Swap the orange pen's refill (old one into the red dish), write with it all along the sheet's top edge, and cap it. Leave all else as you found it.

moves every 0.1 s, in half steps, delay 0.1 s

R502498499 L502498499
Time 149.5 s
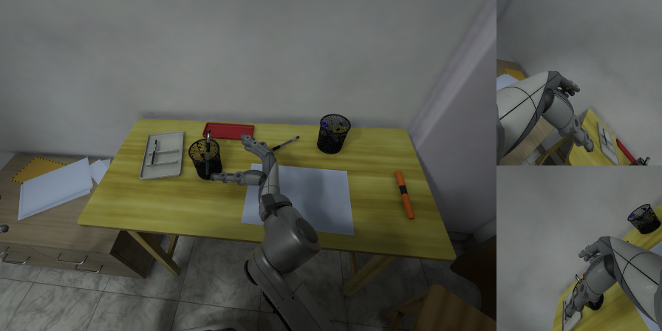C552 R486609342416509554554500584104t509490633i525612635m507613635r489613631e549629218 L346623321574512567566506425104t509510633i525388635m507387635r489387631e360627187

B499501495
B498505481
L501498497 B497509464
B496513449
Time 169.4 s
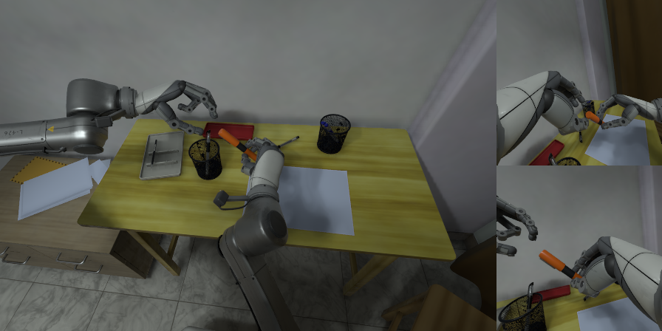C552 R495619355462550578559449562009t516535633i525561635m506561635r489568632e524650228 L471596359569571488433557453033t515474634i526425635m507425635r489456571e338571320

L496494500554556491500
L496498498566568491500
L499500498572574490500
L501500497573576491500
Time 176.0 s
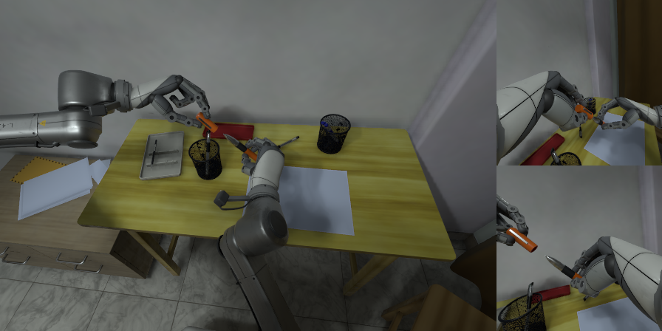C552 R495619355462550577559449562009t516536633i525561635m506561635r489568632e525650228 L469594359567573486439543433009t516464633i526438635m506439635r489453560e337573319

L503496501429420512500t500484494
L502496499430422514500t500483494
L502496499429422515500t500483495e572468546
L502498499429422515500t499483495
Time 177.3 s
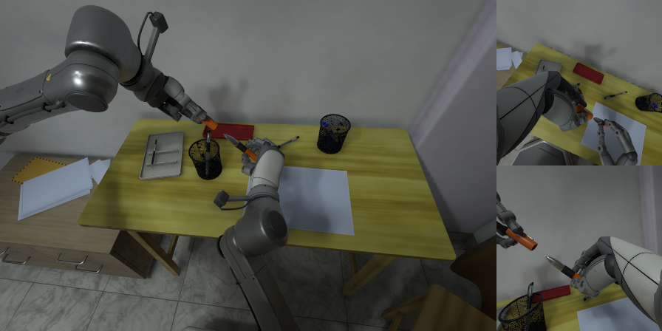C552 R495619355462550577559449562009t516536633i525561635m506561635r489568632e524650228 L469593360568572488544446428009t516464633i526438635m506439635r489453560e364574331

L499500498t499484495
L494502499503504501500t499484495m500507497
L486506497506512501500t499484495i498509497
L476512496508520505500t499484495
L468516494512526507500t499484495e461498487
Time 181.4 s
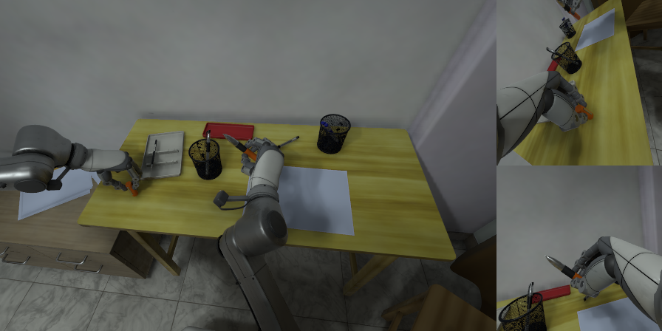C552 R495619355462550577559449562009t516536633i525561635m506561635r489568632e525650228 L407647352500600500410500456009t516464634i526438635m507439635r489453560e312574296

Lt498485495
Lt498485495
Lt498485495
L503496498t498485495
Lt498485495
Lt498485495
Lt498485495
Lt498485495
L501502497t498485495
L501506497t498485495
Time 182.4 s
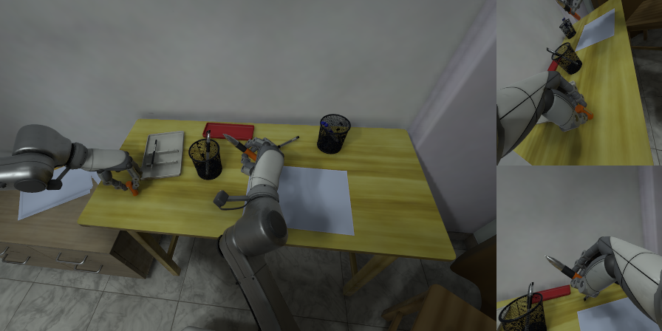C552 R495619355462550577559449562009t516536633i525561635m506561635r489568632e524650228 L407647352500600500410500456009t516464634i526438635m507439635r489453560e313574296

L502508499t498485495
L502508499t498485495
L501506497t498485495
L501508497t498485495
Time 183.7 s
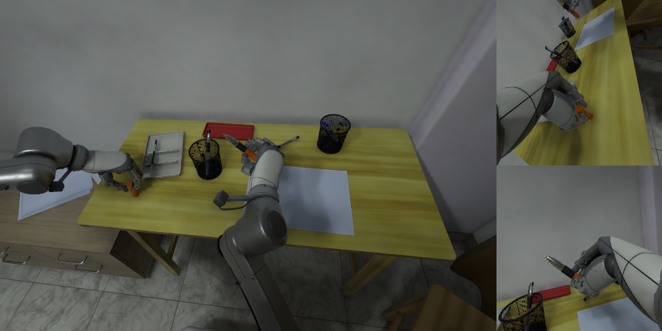C552 R495619355462550577559449562009t516536633i525561635m506561635r489568632e524650228 L407648352500600500410500456010t516464634i526438635m507439635r489453560e313575295

Li500499500m500499500
hold
Lt500500499i499499500m500499500
Lt500501500i500498500m500498500
Lt499505500i500494500m500493500r500501501
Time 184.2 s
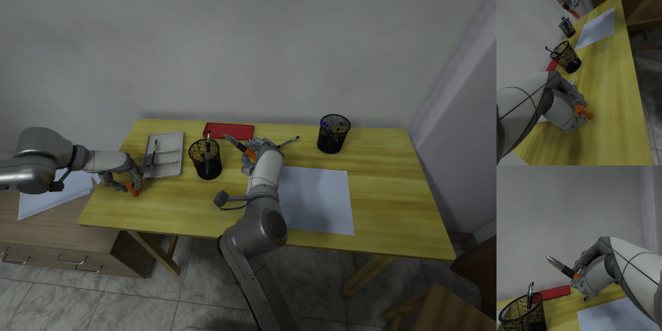C552 R495619355462550577559449562009t516536633i525561635m506561635r489568632e525650228 L407648352500600500410500456013t516467634i526436636m507438636r489453560e313575295

Lt499509500i500488499m500486499r500502505
Lt498511501i500488500m500486500r500501506
Lt499507500m500492500r500501506
Lt500502500r500501506
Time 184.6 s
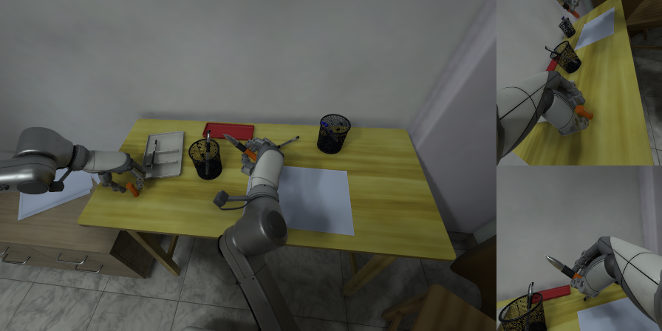C552 R495619355462550577559449562009t516536633i525561635m506561635r489568632e525650228 L407648352500600500410500456034t514475634i526425635m507425635r489455564e313575295

Lt500499500
Lr500501503
hold
hold
hold
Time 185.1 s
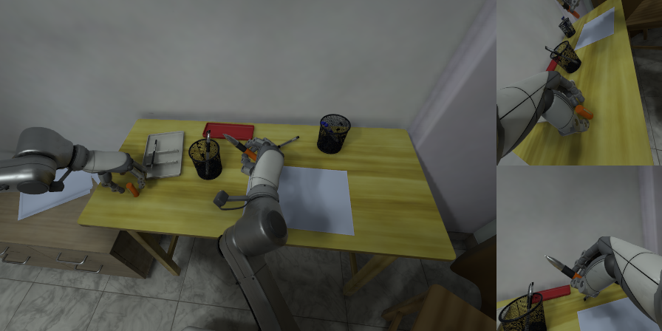C552 R495619355462550577559449562009t516536633i525561635m506561635r489568632e525650228 L407648352500600500410500456038t514477634i526422635m507422635r489457571e313575295

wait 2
L502494499
L502488499
L501474497
L501460497
L503450498
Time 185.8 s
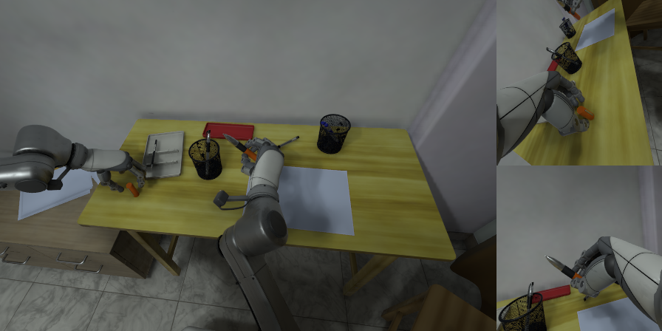C552 R495619355462550577559449562009t516536633i525561635m506561635r489568632e525650228 L407646352500600500410500456038t514477634i526422635m507422635r489457571e312573296

L506444498497496499500
L514444500494490499500
L524450504492482495500
L533460503488476493500
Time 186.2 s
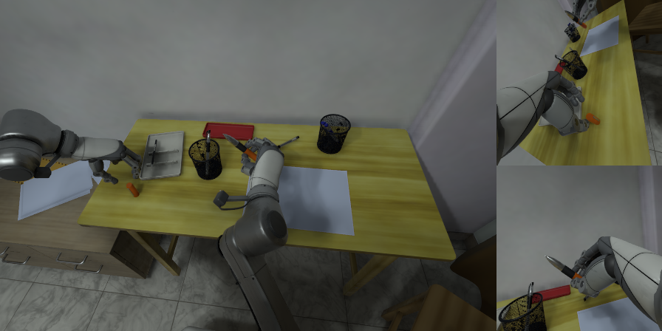C552 R495619355462550578559449562009t516536633i525561635m506561635r489568632e524650228 L408635352501600498412500453038t514477634i526422635m507422635r489457571e312567296

L538466507486470493500
L542470506486466493500
L544472505486466493500
L544472505486466493500
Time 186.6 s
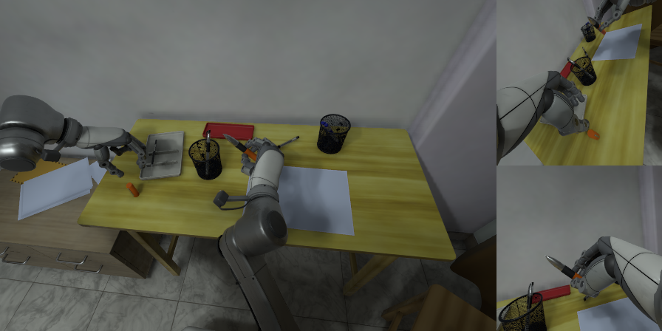C552 R495619355462550577559449562009t516536633i525561635m506561635r489568632e524650228 L416627353508599489424499435038t514477634i526422635m507422635r489457571e315569300

L542472506486466493500
L542470506486466493500
L543472503485466491500
L543472503485466491500
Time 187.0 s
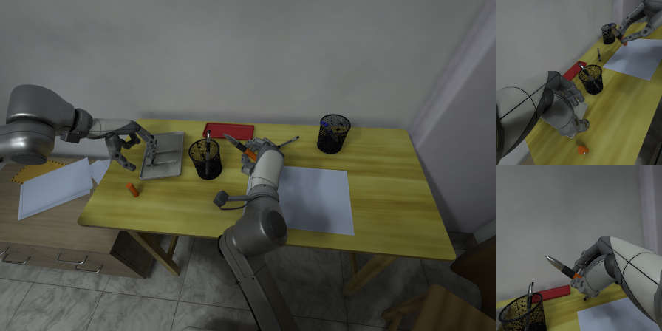C552 R495619355462550577559449562009t516536633i525561635m506561635r489568632e524650228 L425622354517597481442494418038t514477634i526422635m507422635r489457571e321573306

L541470505486466493500
L541470505486466493500
L543472503486466493500
L543472503486466493500e542502532
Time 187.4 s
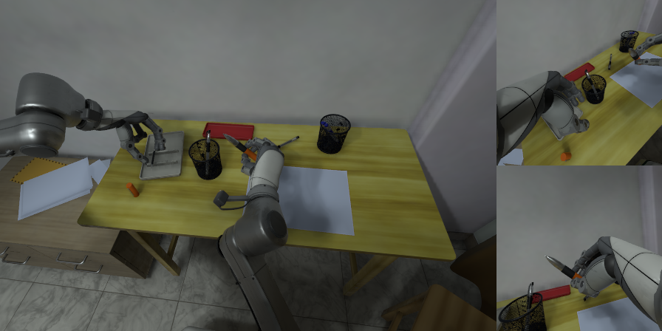C552 R495619355462550578559449562009t516536633i525561635m506561635r489568632e524650228 L435616355529593476464487407038t514477634i526422635m507422635r489457571e328576311

L541472505486466493500
L541472505485466491500
L542472502485466491500
L542472502484466494500
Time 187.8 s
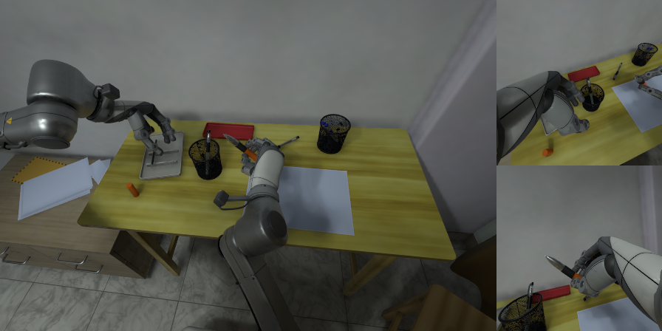C552 R495619355462550578559449562009t516536633i525561635m506561635r489568632e524650228 L444610357541588474488477403038t514477634i526422635m507422635r489457571e336577317

L542472502484466494500
L543470503486466493500
L542472502486466493500
L542472502486466493500
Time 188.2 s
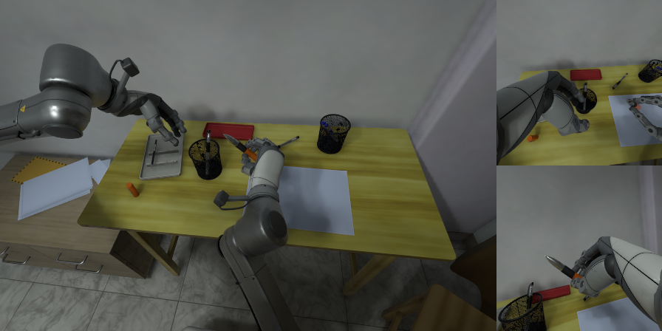C552 R495619355462550578559449562009t516536633i525561635m506561635r489568632e524650228 L453604358552582476511466407038t514477634i526422635m507422635r489457571e346577323

L542472502485466491500
L542472502485466491500
L540474500486468493500
L540482500487472494500
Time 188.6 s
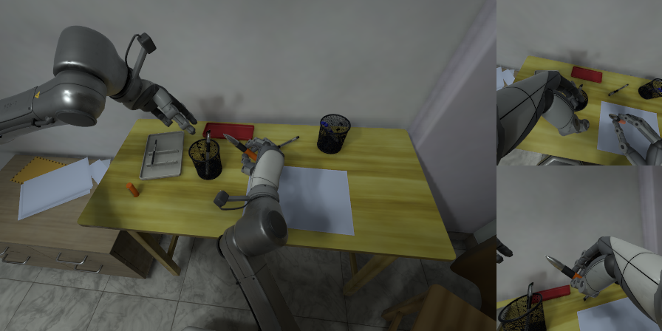C552 R495619355462550578559449562009t516536633i525561635m506561635r489568632e524650228 L463598359563576482531454417038t514477634i526422635m507422635r489457571e357577328

L541496497491478497500
L537508495493486497500
L532516494498492497500e529508505
L523518495
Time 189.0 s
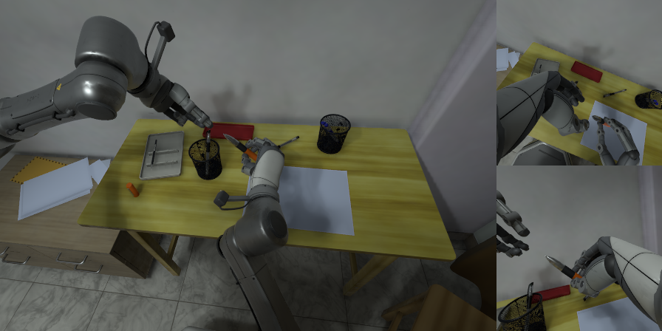C552 R495619355462550578559449562009t516536633i525561635m506561635r489568632e524650228 L472597359568572487543447427038t514477634i526422635m507422635r489457571e367578331

L514514496
L508506497
hold
hold
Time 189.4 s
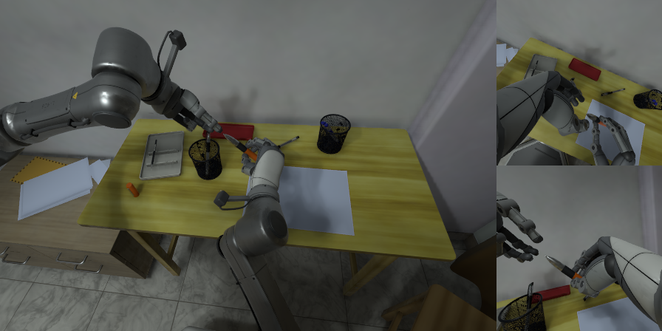C552 R495619355462550577559449562009t516536633i525561635m506561635r489568632e524650228 L475600359569572488543446428038t514477634i526422635m507422635r489457571e370579331

L498500497
hold
hold
L496500498
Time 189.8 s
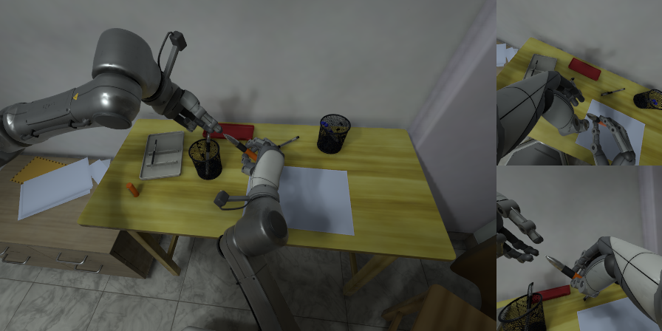C552 R495619355462550577559449562009t516536633i525561635m506561635r489568632e524650228 L475600359569572488543446428038t514477634i526422635m507422635r489457571e370580331

hold
hold
hold
L501498497513516499500t501497500i500504500m500504500
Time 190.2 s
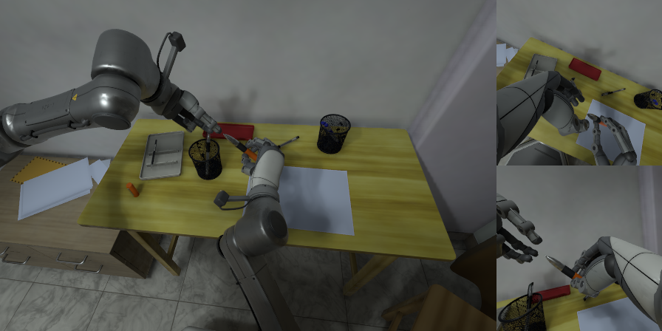C552 R495619355462550577559449562009t516536633i525561635m506561635r489568632e524650228 L475600359569572488543446428038t514477634i526422635m507422635r489457571e369580331

L501498497531532497500t501495500i500505500m500505500
L499498498550550492500i500505500m500505500
L498498497563566488500t499500500i500501500m500501500
L498500497570574486500t501491498i499505499m499505499r500500499e420532461
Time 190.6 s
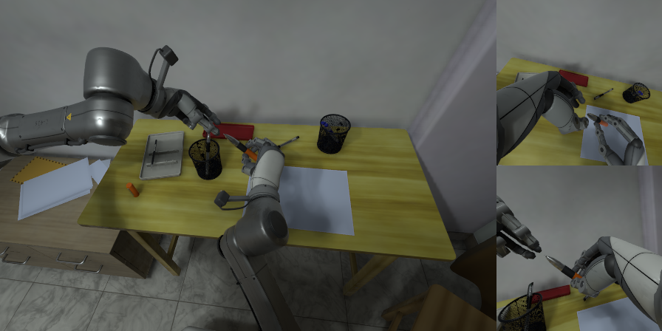C552 R495619355462550577559449562009t516536633i525561635m506561635r489568632e525650228 L475600359568573488518468407028t515472634i526427635m507427635r489457571e363582329

L496500498571574485500t500499500i500501500m500501500r500500501
L498498497571574485500t500498500i500502500m500501500r500500501
L498498497571576485500t500502501i500499500m500498500
L499500498570576483500i500499500m500499500e454466487
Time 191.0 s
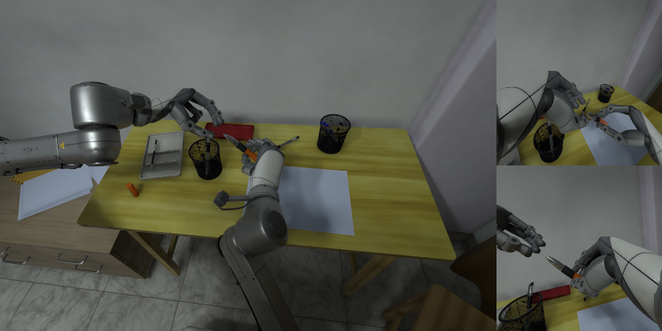C552 R495619355462550577559449562009t516536633i525561635m506561635r489568632e525650228 L475600358567573488463519409024t515470634i526430635m507429635r489457572e348587321

L500500500568574484500
L500498500570574486500
L498496501568574484500e523372540
L495494503568574484500
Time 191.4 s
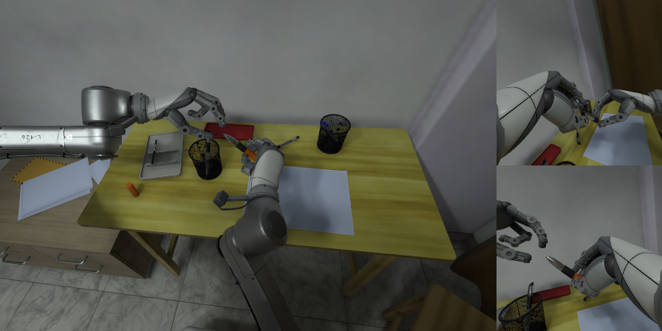C552 R495619355462550578559449562009t516536633i525561635m506561635r489568632e524650228 L475600358568572489430560462025t515470634i526429635m507428635r489457572e342573323

L496498500571576488500
L498498501571576488500
L500498500569576489500
L502498499570576491500
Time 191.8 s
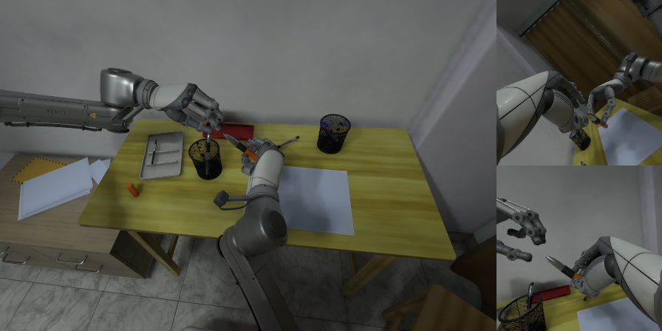C552 R495619355462550578559449562009t516536633i525561635m506561635r489568632e524650228 L474601358569571489436568536025t515470634i526429635m507428635r489457572e354556330

L502498499570574491500e594470528
L502496499570574491500
L502496499570576491500
L502498499570576491500
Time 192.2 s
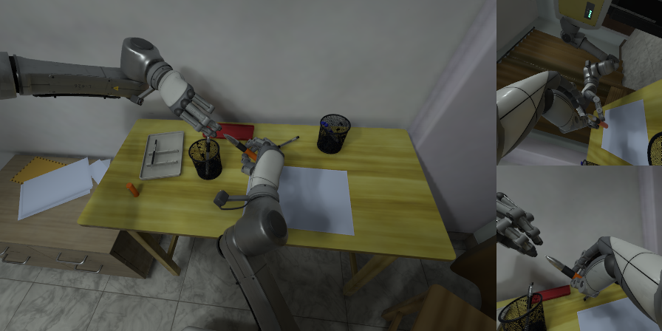C552 R495619355462550578559449562009t516536633i525561635m506561635r489568632e524650228 L474601359569571489477537590025t515470634i526429635m507428635r489457572e372550335

L502496499570574491500
L502494499570574491500
L502494499572574490500
L502494499572574490500e532442494
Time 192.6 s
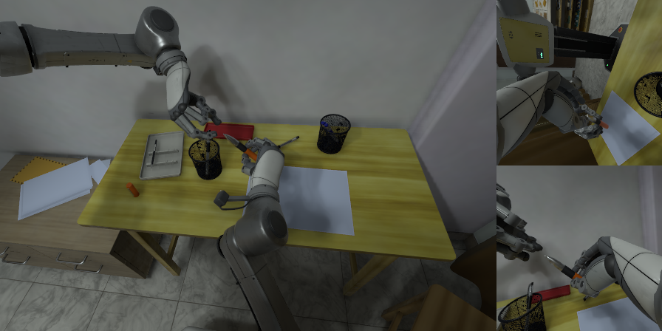C552 R495619355462550578559449562009t516536633i525561635m506561635r489568632e524650227 L475601359569571488531486594025t515470634i526429635m507428635r489457572e385543337

L501494497572574490500
L501496497570574491500
L501496497570574491500
L501496497571574488500e489444486
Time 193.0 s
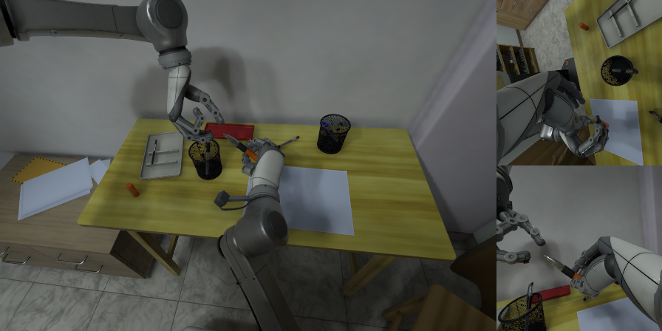C552 R495619355462550578559449562009t516536633i525561635m506561635r489568632e524650228 L475601359569572488568443545025t515470634i526429635m507428635r489457572e387530335

L499496498571572488500
L499496498569572489500
L499496498571572488500
L499496498571572488500
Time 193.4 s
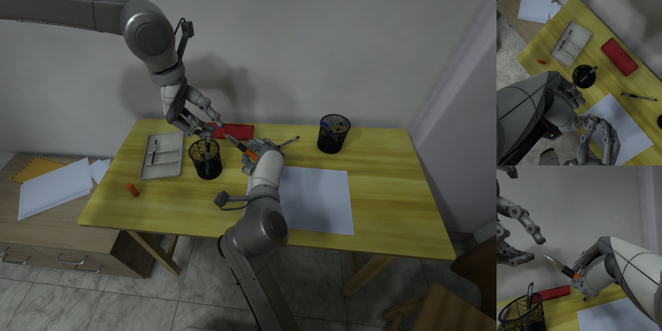C552 R495619355462550578559449562009t516536633i525561635m506561635r489568632e524650228 L475600359569572487566431471025t515470634i526429635m507428635r489457572e382519331

L498498497571572488500
L498498497571572488500
L498498497569570489500e469490489
L498498497556556490500
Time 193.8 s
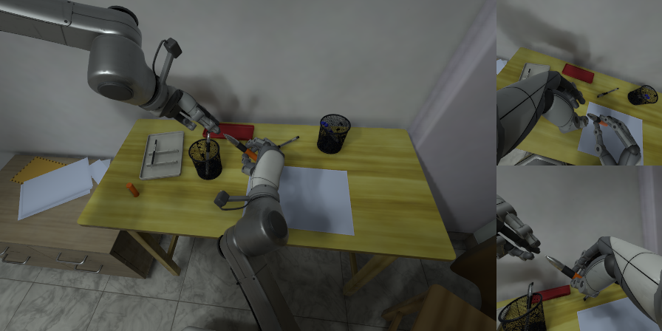C552 R495619355462550577559449562009t516536633i525561635m506561635r489568632e524650228 L475600358568572487527459413025t515470634i526429635m507428635r489457572e374514328

L499500498539540494500
L502504499521520496500
L508508497
L517512496
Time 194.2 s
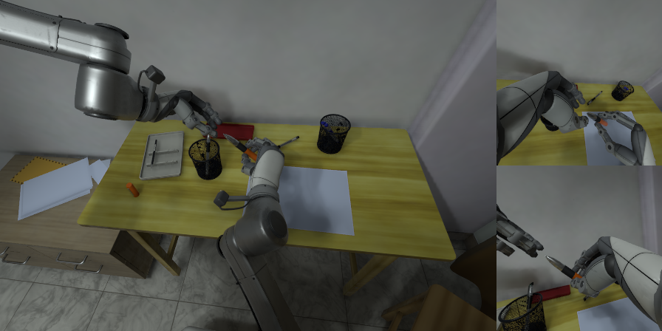C552 R495619355462550577559449562009t516536633i525561635m506561635r489568632e525650228 L475601358568572488502482402025t515470634i526429635m507428635r489457572e369515328

L520518494501498502500
L523522495
L525524494
L525524494500498500500
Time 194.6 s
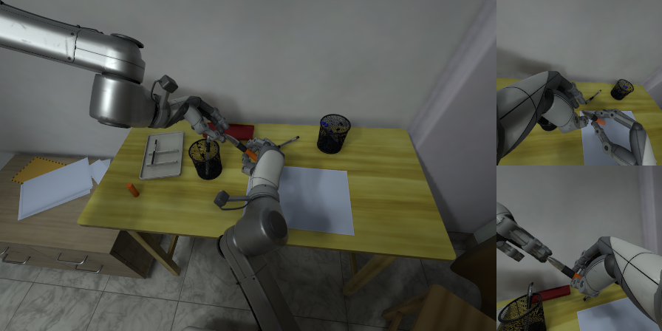C552 R495619355462550577559449562009t516536633i525561635m506561635r489568632e525650228 L480605358568573488502482402025t515470634i526429635m507428635r489457572e373519330

L522522493
L516516495
L509510496
L505502497
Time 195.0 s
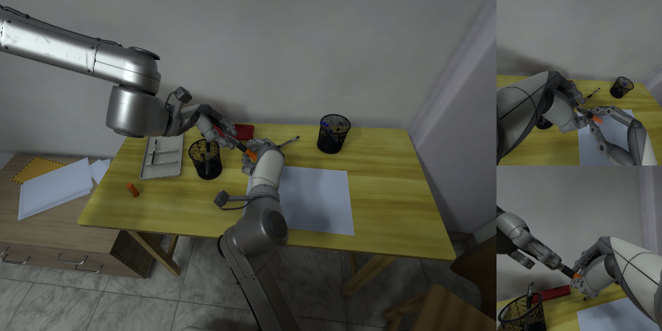C552 R495619355462550577559449562009t516536633i525561635m506561635r489568632e525651228 L484610357568573489503482402025t515470634i526429635m507428635r489457572e377524332

L501498497e506498501
Le504496500
hold
hold
